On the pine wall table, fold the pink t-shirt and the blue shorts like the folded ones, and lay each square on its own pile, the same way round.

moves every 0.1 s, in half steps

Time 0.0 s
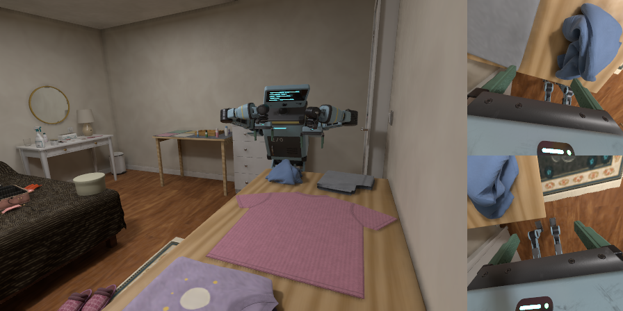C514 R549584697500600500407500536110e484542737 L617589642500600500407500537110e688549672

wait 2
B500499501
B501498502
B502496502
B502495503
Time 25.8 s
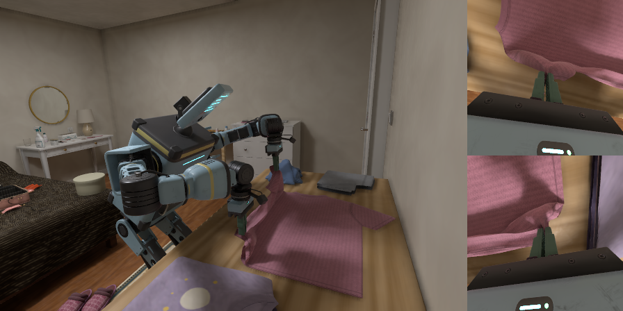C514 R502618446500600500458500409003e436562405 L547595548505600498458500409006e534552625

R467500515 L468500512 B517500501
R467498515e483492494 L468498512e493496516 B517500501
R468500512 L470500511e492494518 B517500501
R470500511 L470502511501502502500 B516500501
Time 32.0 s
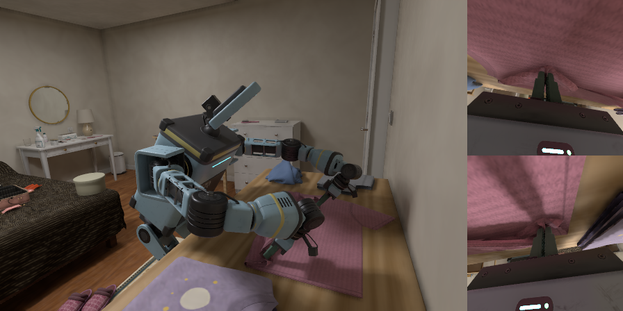C514 R521632436445579526458500409003e479574397 L592633528444579526458500409006e569574567

R496502501501500504500 L502502499501500502500
R493504503502500506510 L504502499504500505504
R494504500502500506506
R497502497501500504513 L501502497501500502511
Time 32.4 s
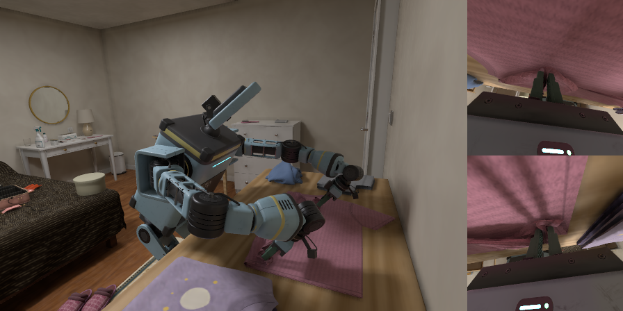C514 R520633436442577527458500409010e479575397 L592633527442577527458500409016e568575564

R498500494 L502500499
R496500491500500500515 L502500499500500500512
R497498486 L502498499
R497498486500500500512 L502498499500502500512
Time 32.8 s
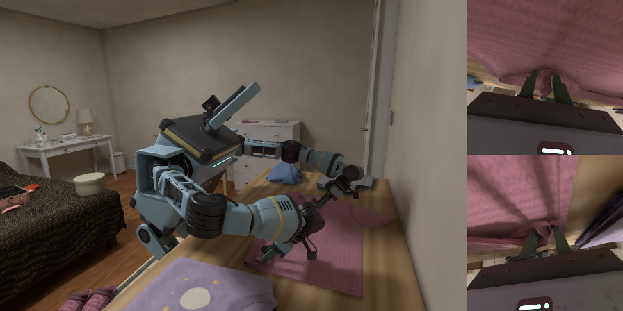C514 R519633434442577527458500409039e479575397 L593633527442577527458500409039e568575563

R499498487 L504498499
R502498489500500500506 L503498497500500500506
R505496492498500494500 L505496496498500494500
R508492493496500489500 L507494497494500490500
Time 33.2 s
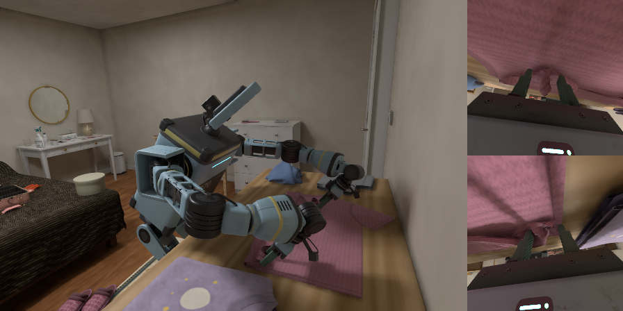C514 R520632432444578526458500409050e478574396 L594632527444579527457500410050e568575562

R512482493491500482500 L512484498491500482500
R517474494490500478500 L515474494490500478500
R522468491488500475500 L520466490489500476500
R525464488488500475500 L524466489488500475500
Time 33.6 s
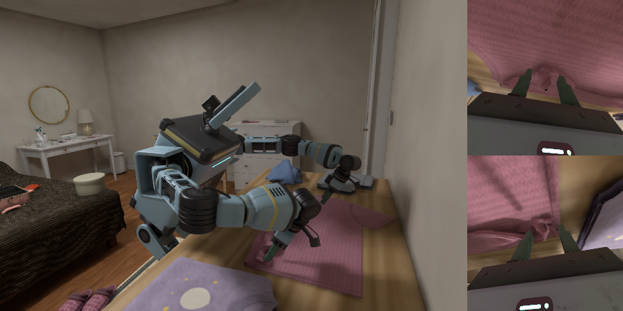C514 R524626430458589520458500409050e474570394 L597627525458588520457500410050e570569571

R529464487488500475500 L525466488487500471500e505462536
R532466483487500473500e484470493 L525466488486500469500e501458542
R540466480487500471500 L527466487483500468500
R544464481486500469500 L531464486483500466500
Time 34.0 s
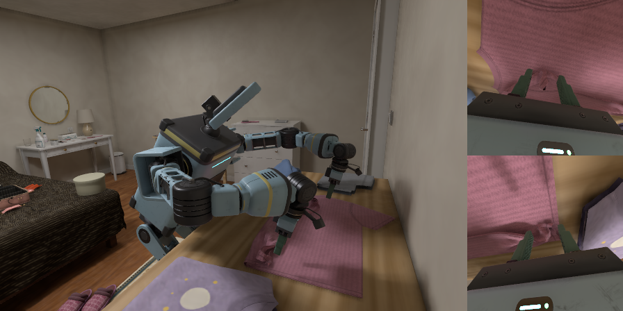C514 R531619426477597511458500409050e472564393 L603619522480598509457500410050e570561579

R549466477486500469500 L533466485485500465500
R555464475487500471500 L534462483485500467500
R559462471487500471500 L538460481483500468500
R566460470486500469500 L542462482483500466500
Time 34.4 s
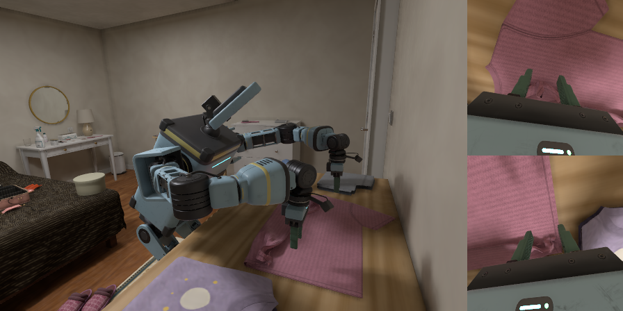C514 R543611421500600501457500409050e471560393 L611611519505600497457500410050e570556586

R569460467486500469500e507476508 L544460481485500465500e493474522
R567460468487500473500e509480507 L540462480485500467500
R543474479491500482500 L525474488490500480500
hold
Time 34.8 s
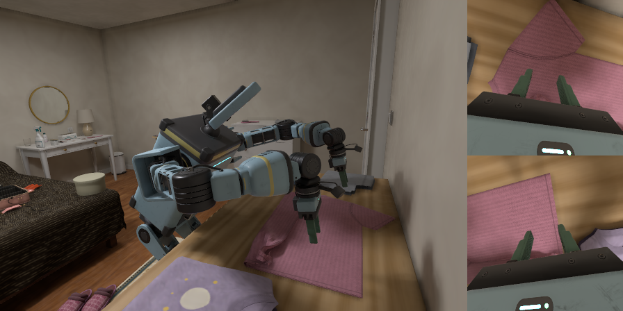C514 R554604415516598493457500410050e473557394 L618605516523597489458500409050e569552590

hold
hold
R493502505500506500500 L494502502502506499497
R488506507503512501496 L489506504503512501500
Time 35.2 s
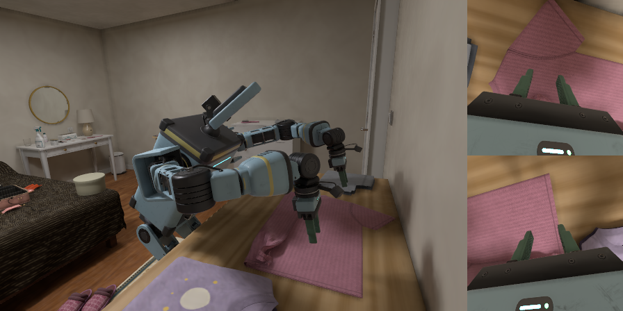C514 R554605416516598492455500411050e472557394 L617605516523597489455501411047e569552590

R484506508503516501500 L485508506503516501500
R483506511503520501497 L481508507503520501496
R480508514503522501500 L479508508505522502500
R477508513503524501497 L478510509505524502497
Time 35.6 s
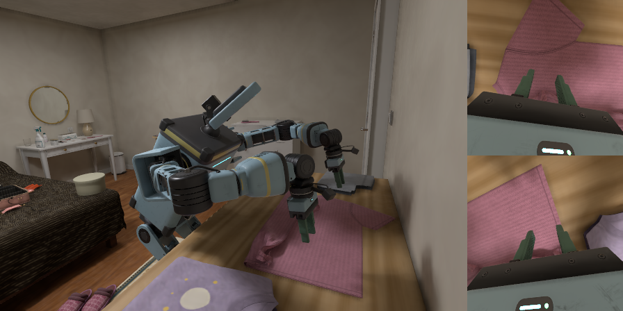C514 R550606419514599492442502419040e471557393 L613606517520597488442502419040e568553593

R475510512503526501500 L476512509505526502500
R473510514504528500496 L475512512505528502497
R472510517505530502500 L474512510505530502500
R472510517505530502496 L472512511505530502496
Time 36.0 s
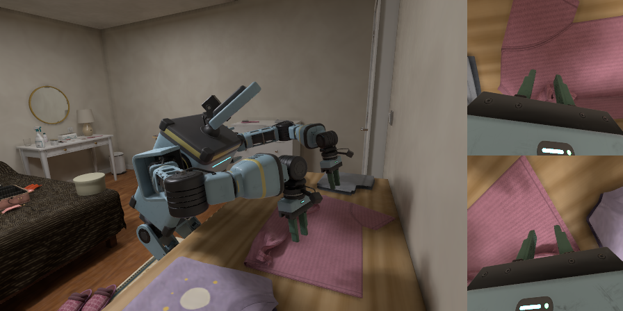C514 R544608422511599492426503433032e468558392 L608609520517598488426504433033e568554597

R470512518503532503500 L470514511505532502500
R468512517505534502497e488496496 L470514511505534502496e499506513
R467512519505534502500 L468514512508534503500e497502514
R467510519504536500495 L468512512508536503496e497502514
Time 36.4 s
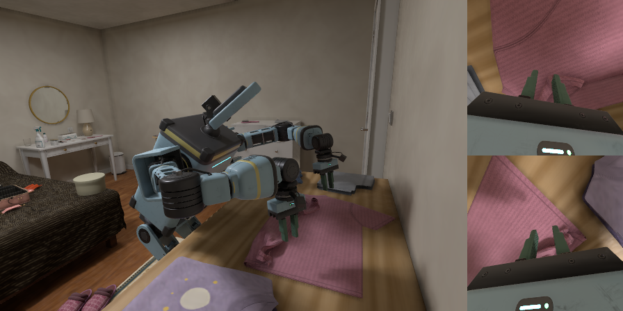C514 R537611426508599493411504454024e466558391 L601612522512599489411505454025e567555601

R467512519504536500500 L468512512505536502500e496500517
R469512519505536502496 L466514513505536502496
R467512519505536502500 L466516513508536503500
R467512519505536502497 L468514512508536503496
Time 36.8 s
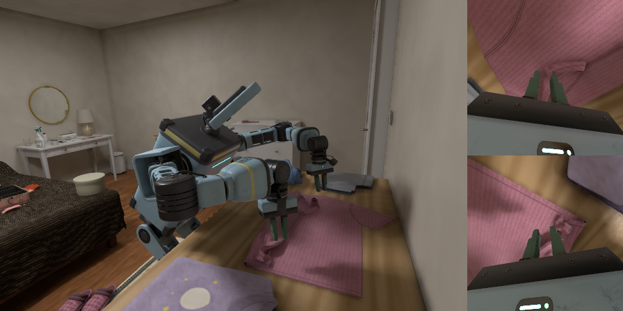C514 R530613430505600494402504480017e463559390 L594615525507599491402505480017e567556604

R467512519505536502500 L469514514507534502500
R469512519505534502496 L469514514505534502497
R470510518503532503500 L470514511505532502500
R470510516503532503497 L472512511505532502496
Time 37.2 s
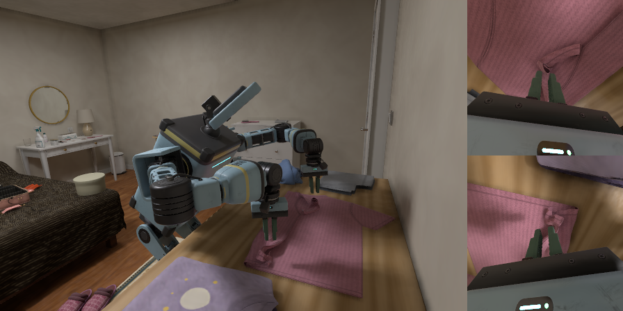C514 R523616434502600496400502505010e461560389 L587618528504600493400504506010e566558606

R472510515504530500500 L472512511507530502500
R473510514504530500500e488498496 L474512510505528502500e499498503
R475508514503528501500 L476510509505526502500
R477508513503524501497 L478508509505524502500
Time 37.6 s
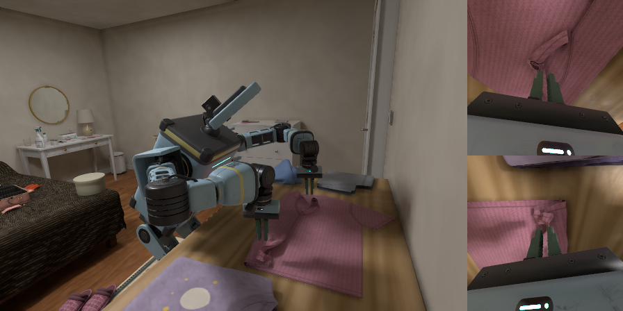C514 R517618436501600498404502527005e458561388 L582620530502600497404502526010e566558607

R479508512503522501500 L479510508505522502500
R483506511503520501500 L481510507503520503497
R485506510503518501500 L483508506503518501500
R486504508503514501500 L487504505503516501500
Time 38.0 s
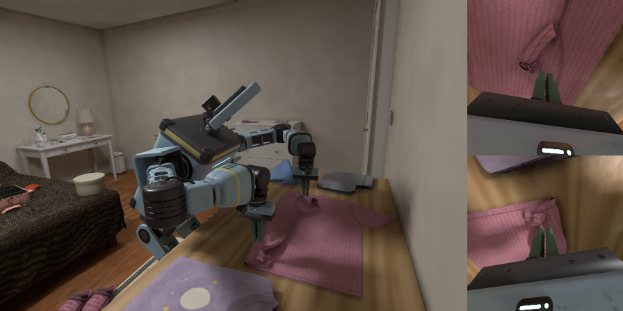C514 R514619439500600499409501540005e456562387 L578622532500600499408500540004e566559608

R491502505503508501500 L493502503
hold
hold
hold
R497510499 L500508500
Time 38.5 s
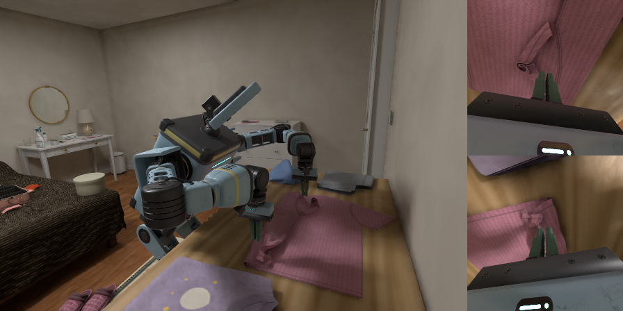C514 R513619439500600500409500543005e456562387 L577622532500600500409500542004e566559608

R494522500 L500518500
R492530501 L503528501
R492534501 L503532501
R490538502 L503536501
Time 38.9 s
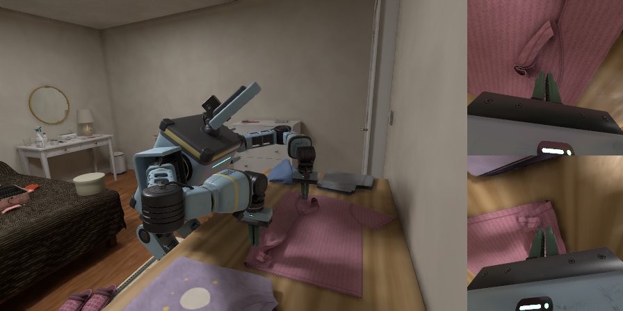C514 R512625439500600500409500543005e455565387 L578627532500600500409500542004e566561608

R488540502 L503536501e502512495
R488540502 L503536501e502510495
R488538502e497510499 L503532501e500510496
R490532502 L502528499
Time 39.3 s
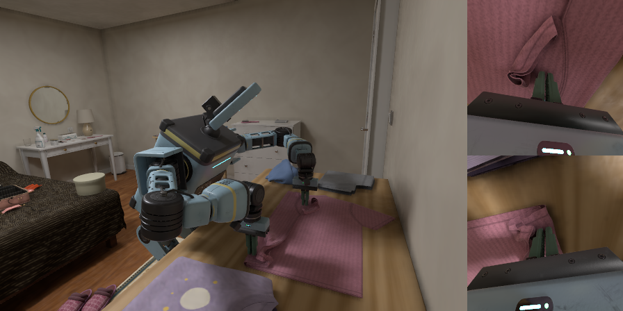C514 R509634440500600500409500542005e454568386 L578635532500600500409500542004e567564607

R494522502 L502522499
R496514501500500500497 L500514500
hold
R500500500500500500506
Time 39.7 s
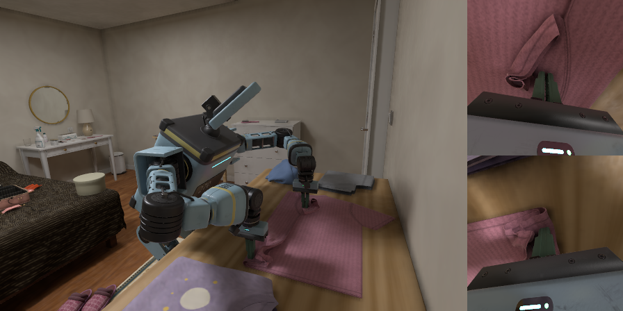C514 R508637440500600500409500543000e454569386 L578638532500600500409500542004e567565607

hold
hold
R500502500500500500497
hold
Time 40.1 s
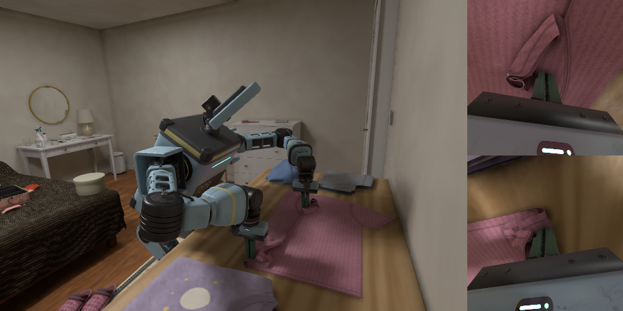C514 R508637440500600500410500543001e454569386 L578638532500600500409500542004e567565607

R500500500500500500506
hold
hold
hold
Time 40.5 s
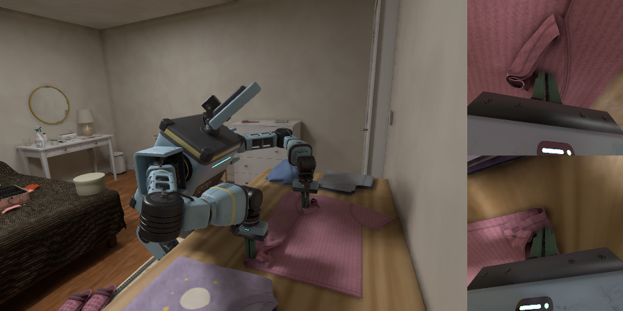C514 R508637440500600500410500543003e454569386 L578638532500600500409500542004e567565607

R505502496500500500512 L504502499500500500511
R510502494500500500523 L509502496500500500522
R513502495 L513502495
R513500495500500500511 L513502495500500500516
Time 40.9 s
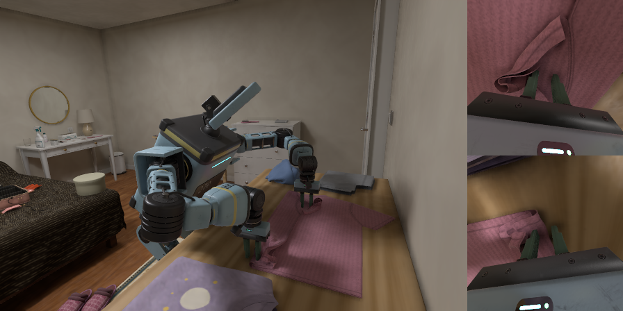C514 R510637439500600500410500543033e454569386 L580638531500600500409500542033e567565606

R512500493 L513502495
R512502493500500500511 L511502496500500500512
R513502495 L513502495
R513500495500500500511 L513502495500500500511
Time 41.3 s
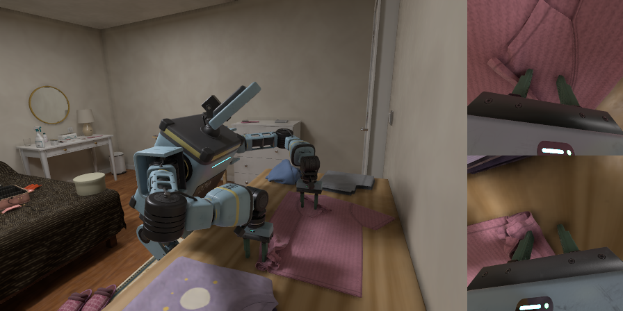C514 R513637438500600500409500543055e456569387 L583638530500600499409500542055e567566605

R513500495 L512502493
R512502493500500500512 L510502494502500499512
R510502494 L513502495
R510502494500500500511 L511502496500500500511
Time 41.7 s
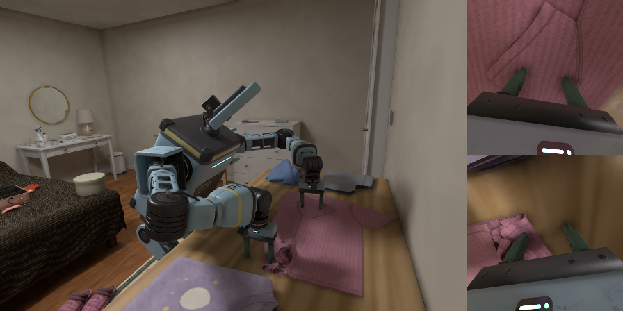C514 R515637437500600500409500542077e457570387 L585638529500600500409500542078e568566603

R512502493 L513502495
R513500495500500500511 L513502495500500500511
R513500495 L512502493
R512502493500500500511 L510502494500500500512
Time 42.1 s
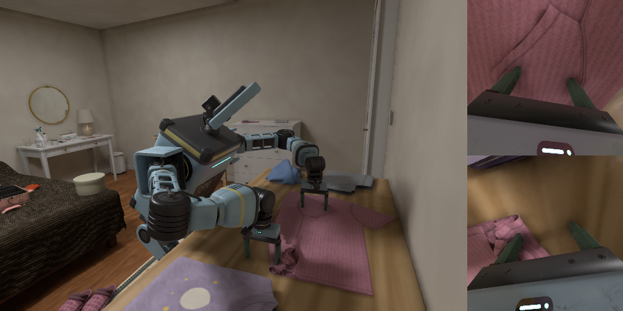C514 R518637436500600500409500542099e458570387 L588638528500600500409500542099e568566601

R512502493 L513502495
R511502496 L511502496
R507502497 L507502497
hold
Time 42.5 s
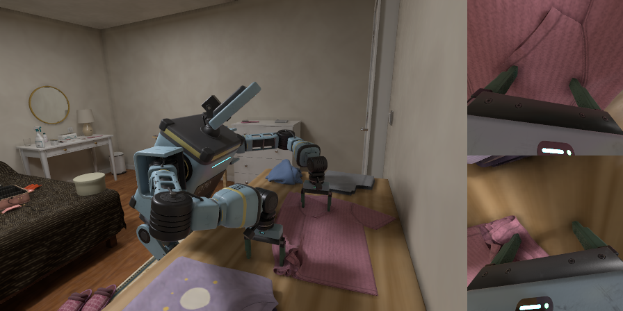C514 R520637435501600500409501542103e459570388 L589638527500600500409500542104e569567600

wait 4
R498502501
R496502501
R494504502
R493504503
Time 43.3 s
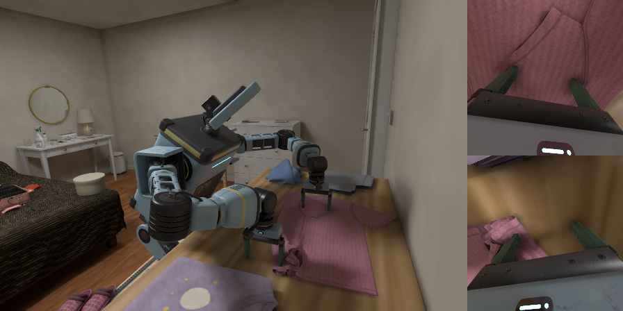C514 R519637435501600500409501542104e458570387 L589638527500600500409500542104e569567600

R489502504
R482502509
R476502511
R473502513e490494497
